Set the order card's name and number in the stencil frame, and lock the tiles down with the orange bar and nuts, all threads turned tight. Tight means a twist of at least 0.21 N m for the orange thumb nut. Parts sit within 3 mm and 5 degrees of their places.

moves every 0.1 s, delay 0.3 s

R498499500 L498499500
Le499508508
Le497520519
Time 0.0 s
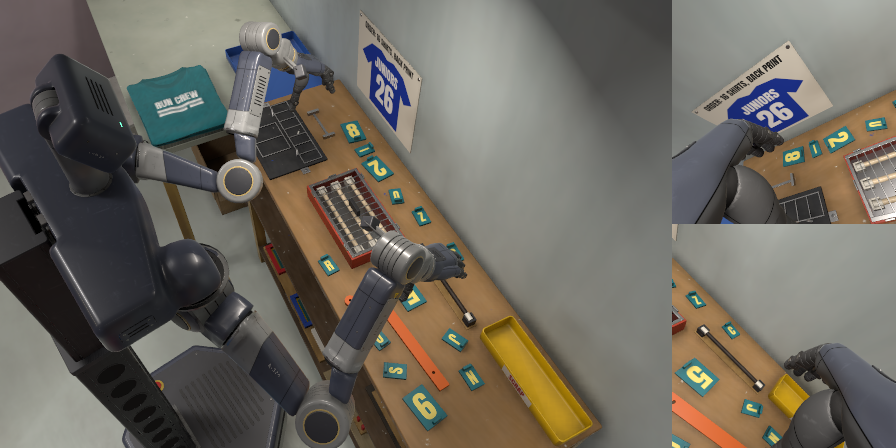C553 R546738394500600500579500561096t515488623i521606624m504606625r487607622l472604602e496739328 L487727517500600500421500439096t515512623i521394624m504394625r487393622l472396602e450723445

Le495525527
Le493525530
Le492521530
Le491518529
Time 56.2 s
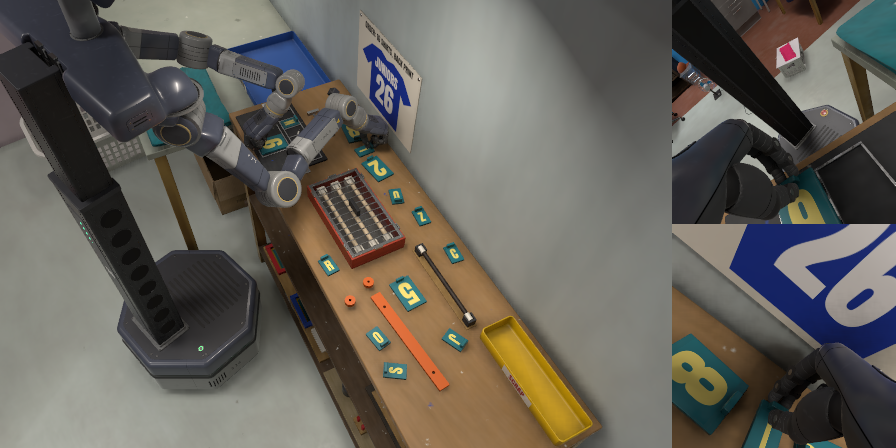C553 R529806557500600501588499547004t515536625i525555627m507555626r490540566l479539560e465767477 L444802552502600508590495543003t515461624i524443625m506444625r490457556l478458551e401743586

Rt502514495i499493497r500500497 L498503497
Rr500500497l501501498 L499501498499500498500
Rl500500498 L498500500496500498500
Rr500500497l500500498 L497501501494500497500t500491497i499504499m500504499
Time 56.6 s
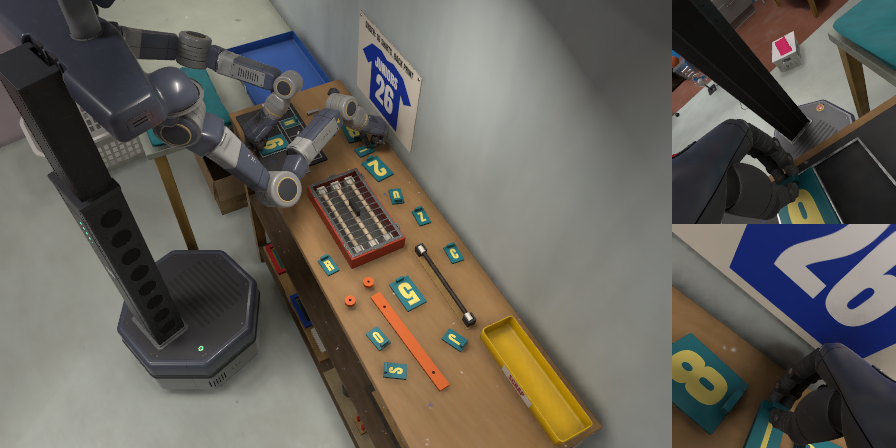C553 R529806556500600501588500547002t515538625i524555626m506555625r490540563l479539557e465767477 L445803553507599510590490542003t515461624i524443625m506443625r490457556l478458551e400744587

Rl500500498 L497501501t500497499i500501499m500501499
Rr500501497l500501498 L498500501498500499500t500501500i500499500m500499500
Lt500502500i500497500m500498500
Rr500501498l500501498 Lt500503500i500496500m500497500
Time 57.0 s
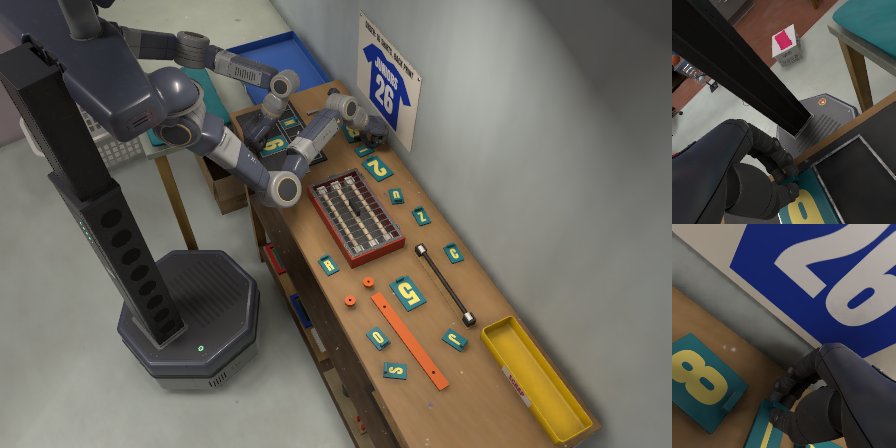C553 R529806556500600501588500547002t515538624i524555626m506555625r490540560l479540555e465767477 L445804552510599505590489543003t515461624i524443625m506443625r490457556l478458551e398745589

Lt500504500i500495500m500496500
Lt500505500i500498500r500502504l501502502
Rr500501499l500501499 L498499500i500499500l501502505
R499496500 L498498500r500502507l500501504
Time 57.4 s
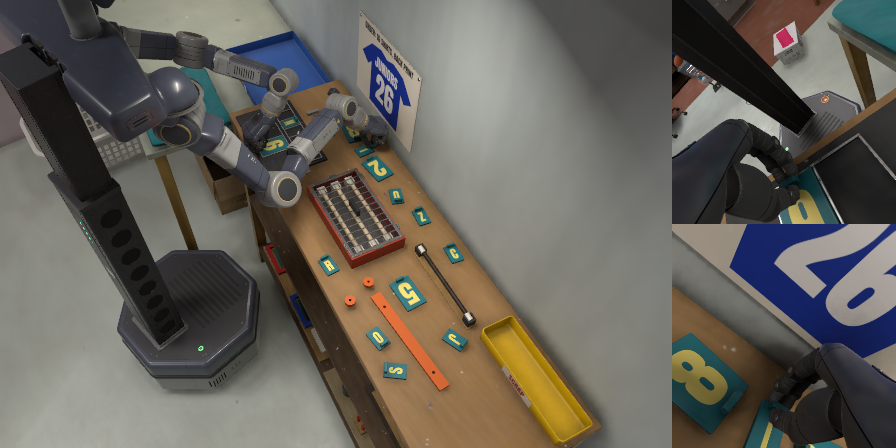C553 R529806556500600501588500547002t515538624i524555626m506555625r490541558l478541552e465767477 L445804552511599504589489543008t515464625i524441625m507441625r490457556l478458551e397746590

R498485500e507493499 L498493500r500500504l500501503
R494473502r499501499 L498487501r500500502l500500502
R480469506499500499500 L495481504r500500502e499491509
R465473512499500498500 L489479510l500500502e495487518
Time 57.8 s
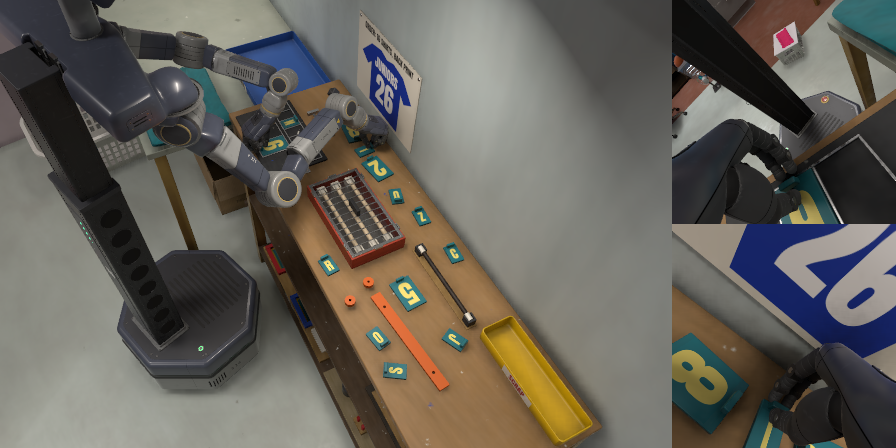C553 R529805556500600500588500547002t515538624i524555626m506555625r490542556l478542551e465766477 L445804552511599504590489543015t515468625i524438625m507438625r490459560l479460555e397746590

R455484516498500497500 L478483521r500500502l501501502e486484530
R450495517498501497500 L469488529r500500502l500500502e477481539
R448499518498501497500 L465493533500500500500e473477540
R448500518498501497500 L464495534r500501501l500500501e469478537
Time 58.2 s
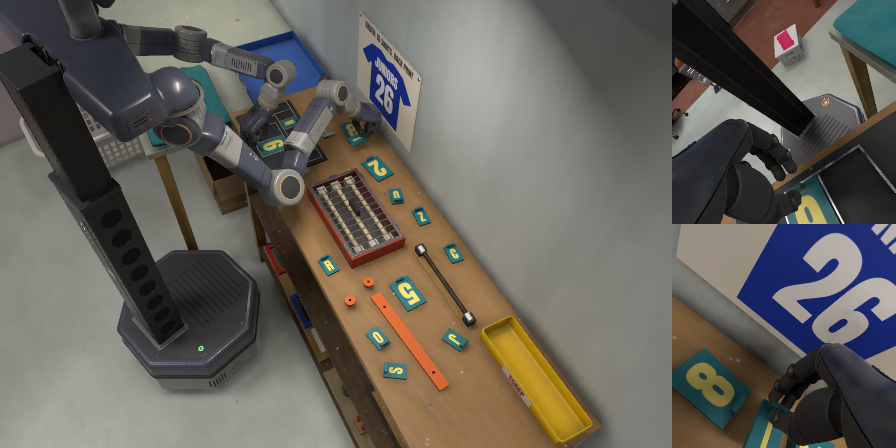C553 R522794559502600500589499546002t515538624i524555626m506555625r489543556l478542551e466765477 L443797555511599504590489543016t515469625i524438625m507438625r490459564l478461557e396742595

R449499517498501497500 L464496534e468479532
R449500517498501498500 L465496533e466485527
R450504517498501498500 L466495533e465483524
R455509515498500498500 L467496531e465482521
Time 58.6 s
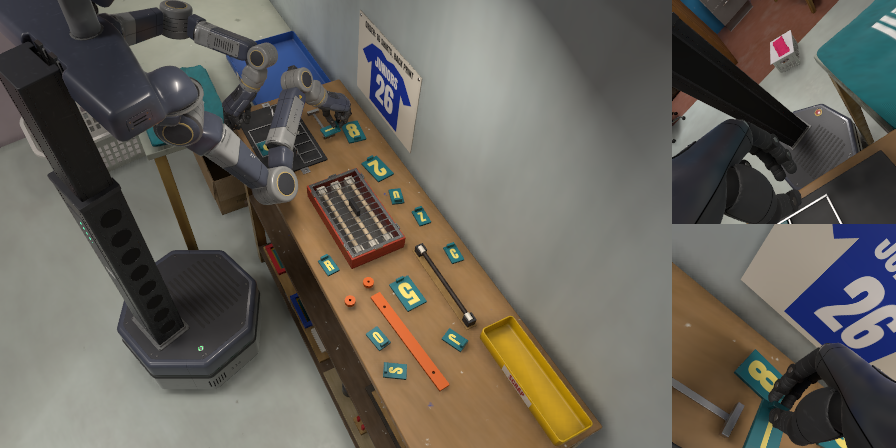C553 R500793567506600497589496545002t515538624i524555626m506555625r489543556l478542551e462769482 L429793569512599504589488543016t515469625i524438625m507438625r490459566l478461559e384733612

R469515510499500498500 L474497525e472488514
R484519504 L482498517e481495508
R495512500 L491498508
R499504499
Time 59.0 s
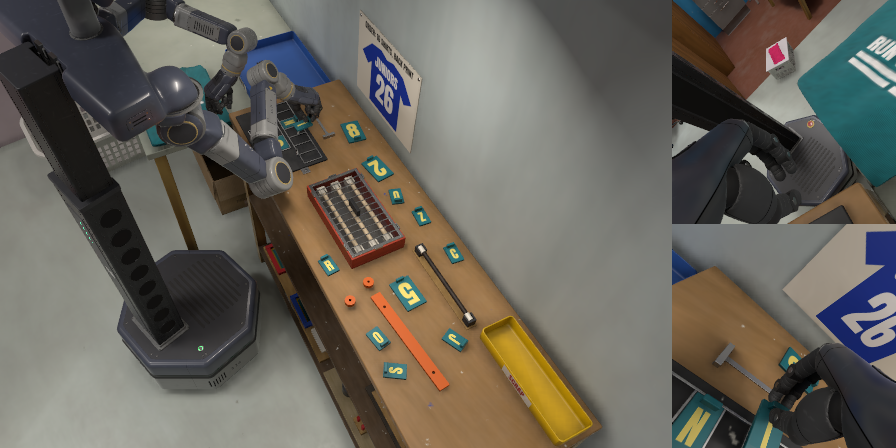C553 R479795574510599494589493544002t515538624i524555626m506555625r489543556l478542551e459771491 L414791583512599504589488543016t515469625i524438625m507438625r490460566l478461560e368725623

hold
L500500499
hold
hold
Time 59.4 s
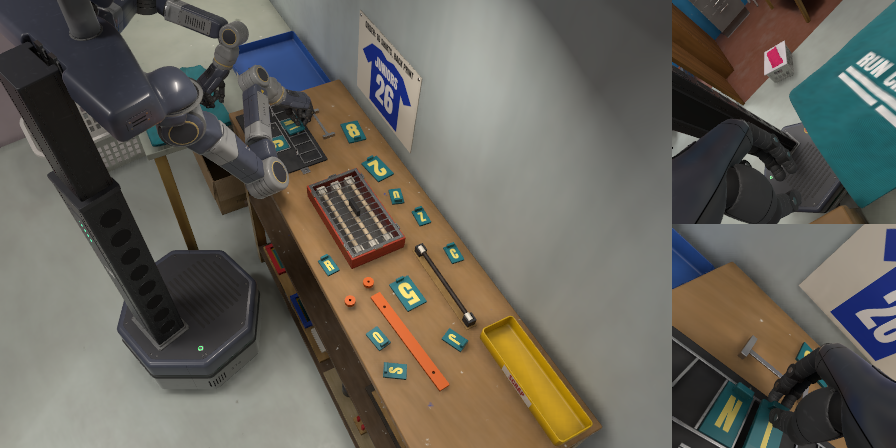C553 R475800576511599494589493544002t515538624i524555626m506555625r489543556l478542551e456772491 L409791588511599504589488543016t515469625i524438625m507438625r490460566l478461560e362724626

R500499499 L500500499
hold
R501499499 L500500499
R500499499
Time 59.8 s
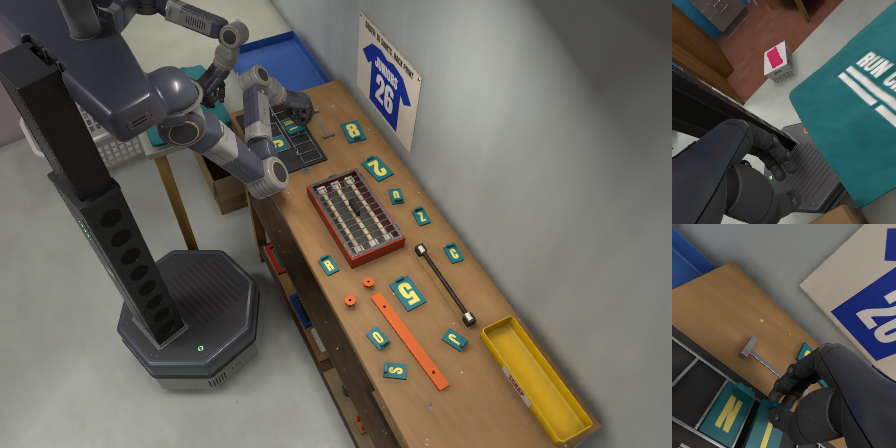C553 R475800576511599494589493544002t515538624i524555626m506555625r489543556l478542551e456772491 L409791588511599504589488543016t515469625i524438625m507438625r490460566l478461560e363724626

hold
Rt501513496i498492497
R499501500500501500500
R499504501499503500500
R499505501499503500500
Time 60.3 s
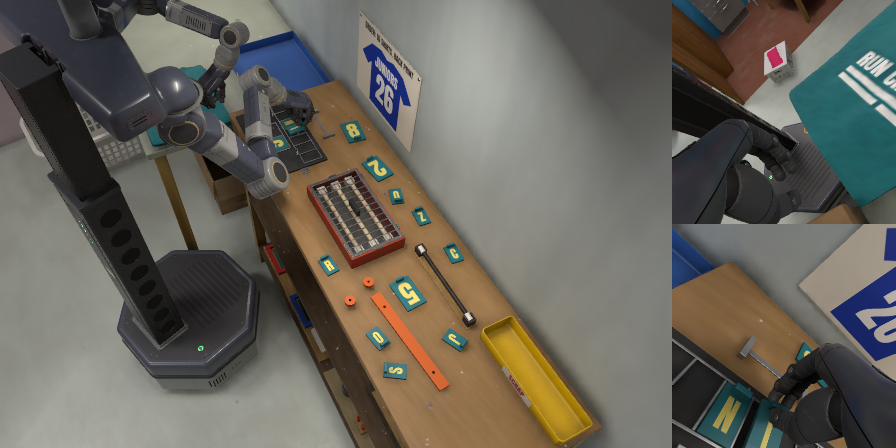C553 R475800575511599494589493544002t515538624i524555626m506555625r489543556l478542551e456772491 L409791588511599504590488543016t515469625i524438625m507438625r490460566l478461560e363724626

R499505500
R498503500500501500500
R496501500
R498501499502500504500
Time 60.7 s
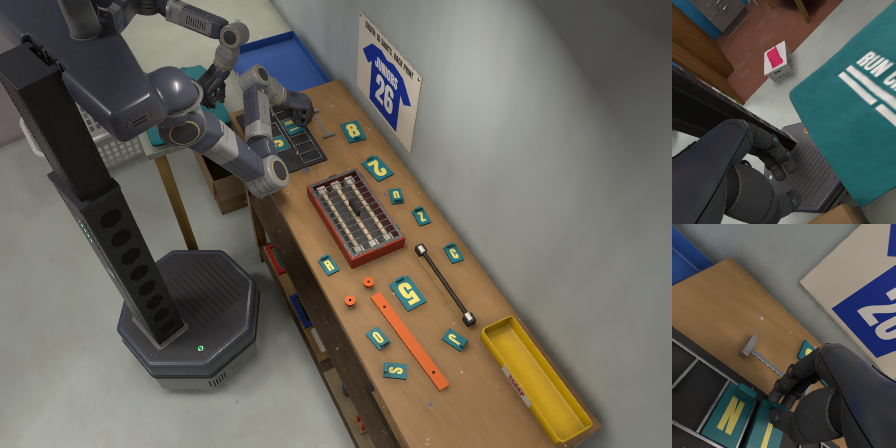C553 R475802576511599493591493542002t514538625i524554626m506555625r489543556l478542551e456772493 L409791588511599504589488543016t515469625i524438625m507438625r490460566l478461560e363724626

R501504497505500509500
R502504497505500509500t501506498i499496499m500497499
R501501498t500499500i500499500m500499500
R500499499501500501500t500498500i500501500m500501500
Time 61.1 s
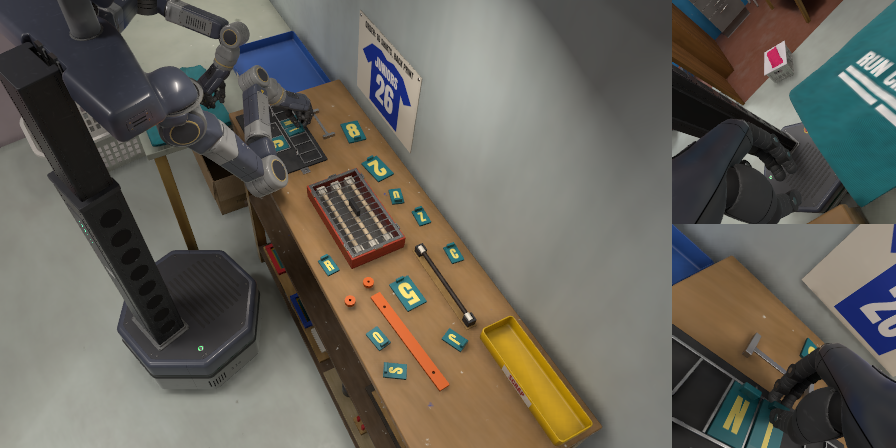C553 R474803576508599494591495541002t514538625i524555626m506556625r489543556l478542551e456773492 L409791588511599504589488543016t515469625i524438625m507438625r490460566l478461560e363724626

Rt500497500i500503500m500503500
R499500499t500497500i500504500m500504500
Rt500495500i500507500m500506500r500499502l501499502
Rt501495500m500504500r500499503l500499503
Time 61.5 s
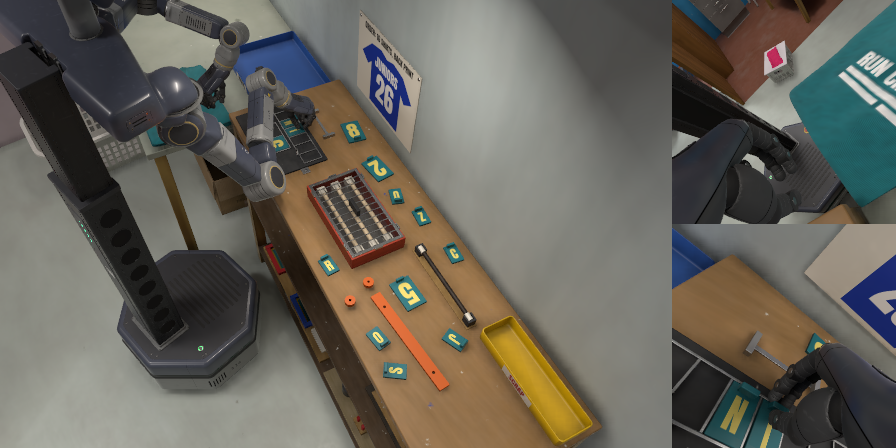C553 R475804576500600498591501541005t514536625i524556626m506556626r489543556l478542551e454774490 L409791588511599504589488543016t515469625i524438625m507438625r490460566l478461560e363724626

Rt501495500i500503500r500498507l500499503
Rl501498505
R499496499t500498499r500500503
R499490499r500500502l500500503
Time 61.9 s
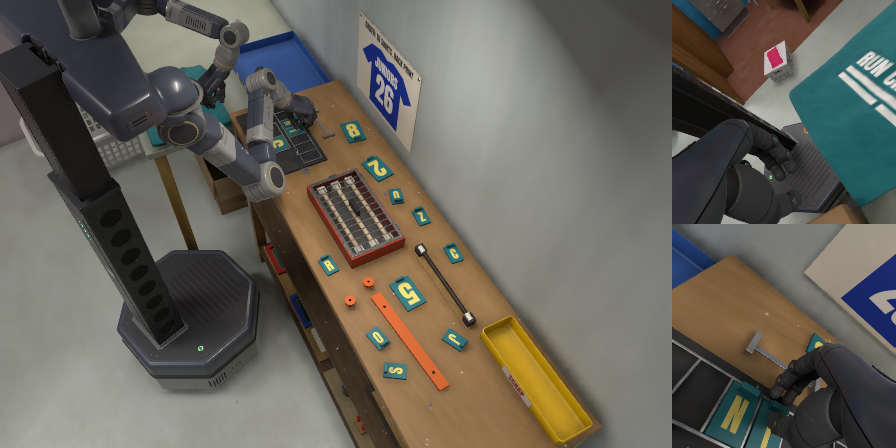C553 R475804576500600498591501541015t514532625i524562626m506562626r490542557l478541552e454774490 L409791588511599504589488543016t515469625i524438625m507438625r490460566l478461560e363724626

R498484498500498500500t500501500r500500502l500500502 L506499500500496500500
R497480496500496500500t500502500e508494500 L515497502500490500500
R495480492500492500500i499500499r500500502 L522496503500486500500
R492483490500486500500l501500501 L525496504500484500500
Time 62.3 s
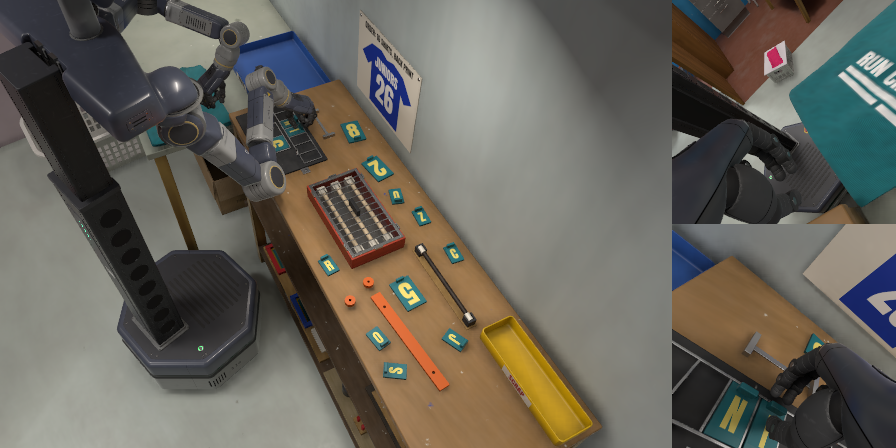C553 R475802576500600498591501541019t515529624i524563626m506562626r490541563l478540557e455774490 L409791588511599504589488543016t515469625i524438625m507438625r490460566l478461560e363724626

R489486487500482500500 L525496504500483500500
R488488486500481500500 L525495504500483500500
R487490485500481500500e497502480 L525495504501483499500e513497495
R487491485500481500500e498501480 L525495505501484499500
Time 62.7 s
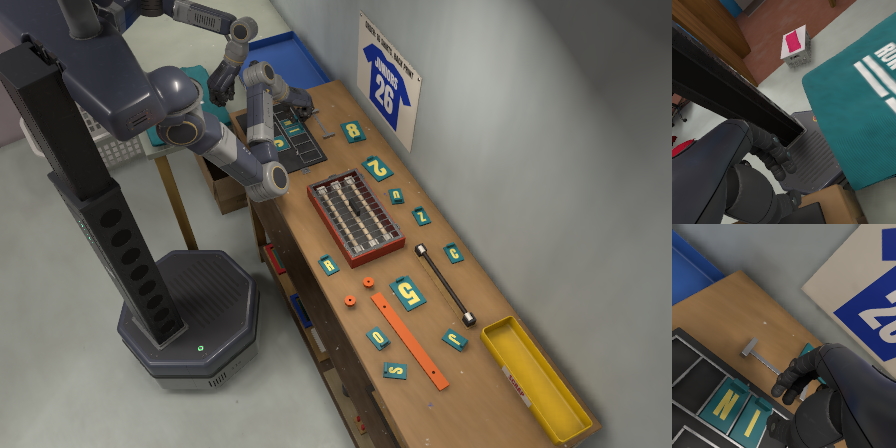C553 R472794573500600498585501552017t515530624i523562625m506563626r490540565l478539559e456773487 L418790590510599506580489559016t515469625i524438625m507438625r490460566l478461560e367725624

R487491485500482500500 L524496505500485500500
R488491486500483500500 L522497504500486500500
R491494490500488500500 L515497502500490499500
R495497495500495500500
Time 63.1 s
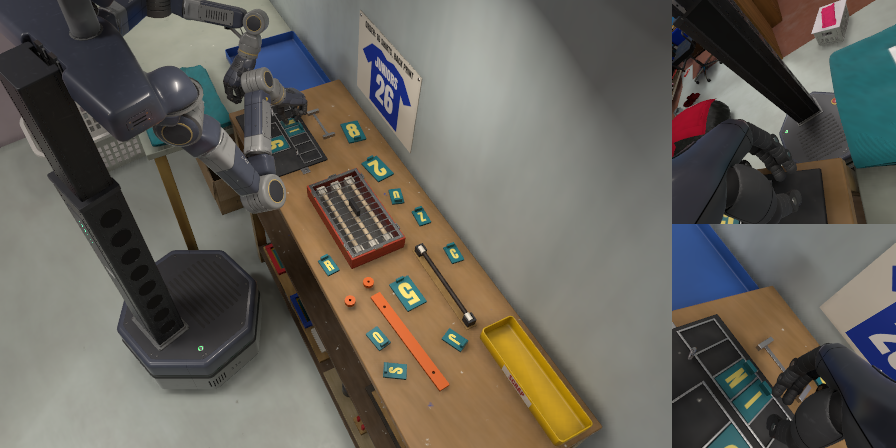C553 R467789567501600498567500574017t515531624i523563625m506563626r490540566l479539559e455774478 L430788592508599508562488578016t515469625i524438625m507438625r490460566l478461560e372724622

R498499499
hold
hold
hold
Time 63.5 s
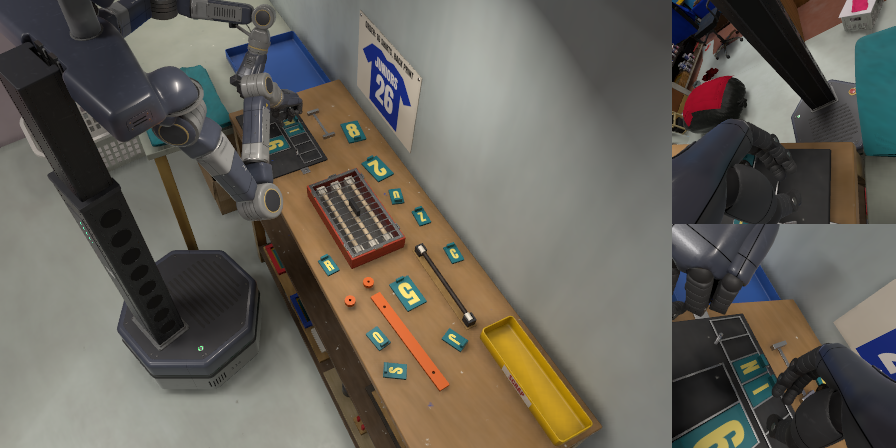C553 R464787563502600499552500585017t515531624i523563625m506563626r490540566l479539559e453775473 L436787593507599509550489586016t515469625i524438625m507438625r490460566l478461560e376724620

B500499499
B498493494
B496481485
B493469475
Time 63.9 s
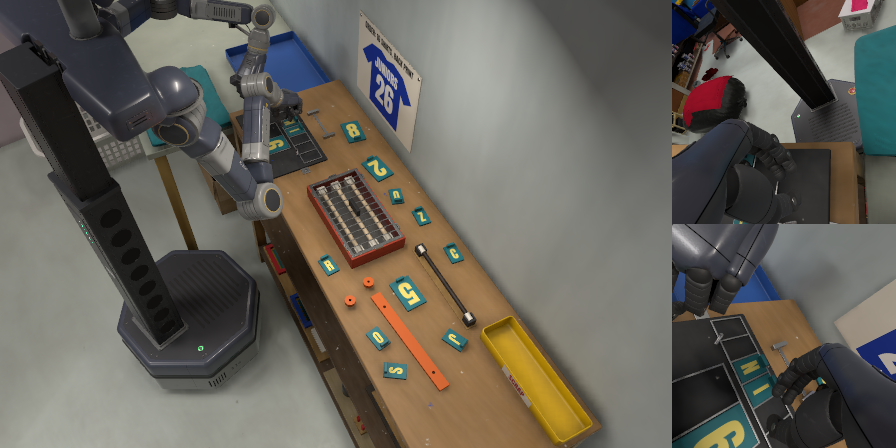C553 R464787563501600499553500585017t515531624i523563625m506563626r490540566l479539559e453775473 L436787593507599509550489586016t515469625i524438625m507438625r490460566l478461560e375724620

B490458466
B487450459
B486444455
B485442452
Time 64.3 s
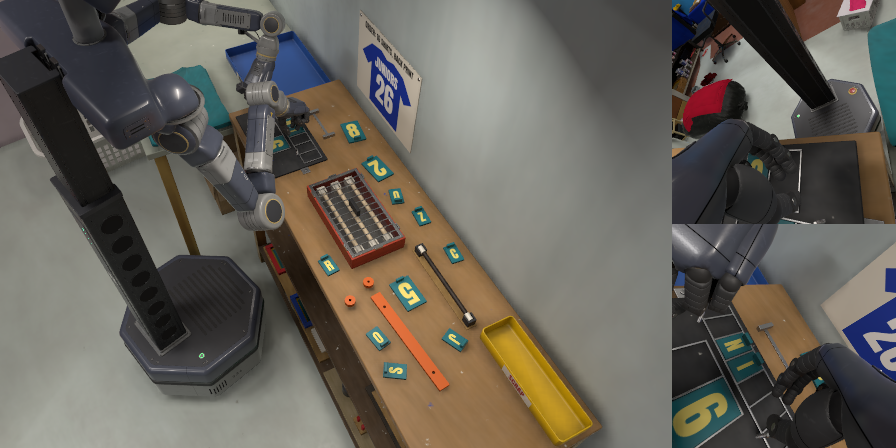C553 R472787550502600498557501582017t515531624i523563625m506563626r490540566l479539559e456775463 L446787582508599508555489583016t515469625i524438625m507438625r490460566l478461560e384724613

B485441451
B486444453
L499500500500499500500 B487449458
B489456464
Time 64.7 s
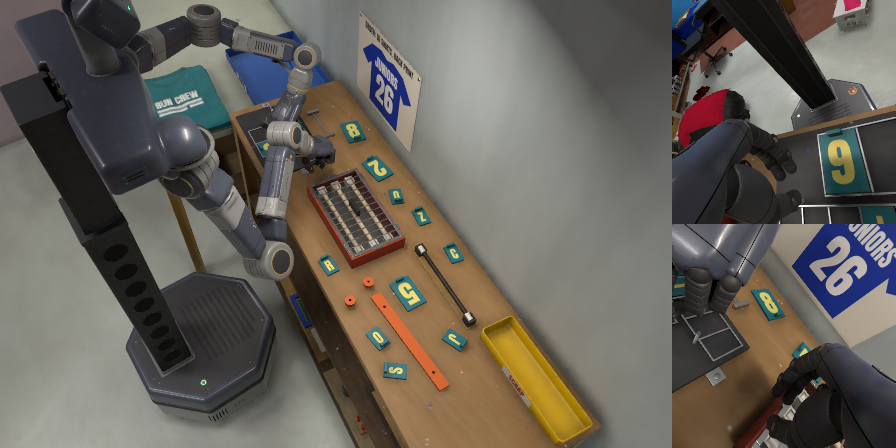C553 R490787510501600499568500573017t515531624i523563625m506563626r490540566l479539559e461775429 L469787546509599508566489574016t515469625i524438625m507438625r490460566l478461560e411724588

B491465471
B494477480
B498489491
B501494495
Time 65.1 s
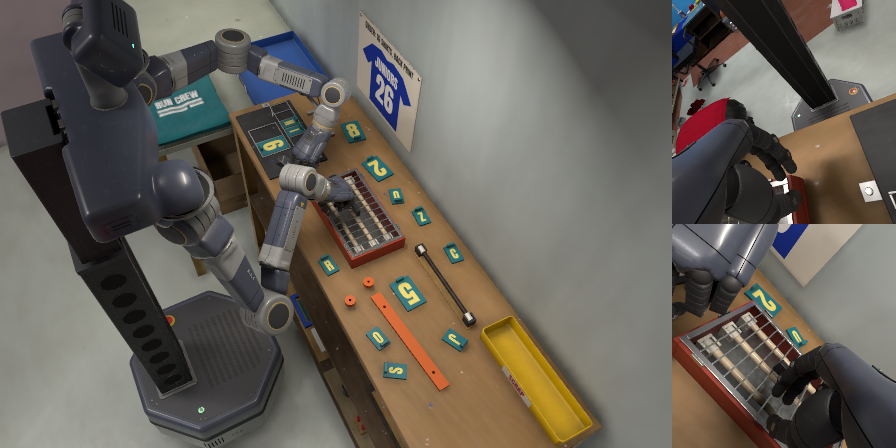C553 R501787475501600499577500564017t515531624i523563625m506563626r490540566l479539559e462775397 L485787512509599507574488566016t515469625i524438625m507438625r490460566l478461560e433725560

B503488490
B505475480
B507462471
B508452463
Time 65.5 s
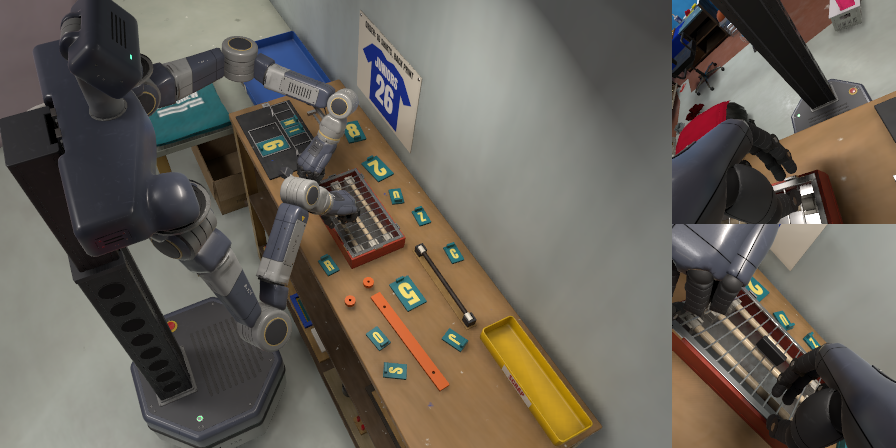C553 R503787467501600498579500562017t515531624i523563625m506563626r490540566l479539559e462775387 L488787506510599506576489564016t515469625i524438625m507438625r490460566l478461560e439725552

B509446457
B510442454
L497499503 B510441453
B509442454
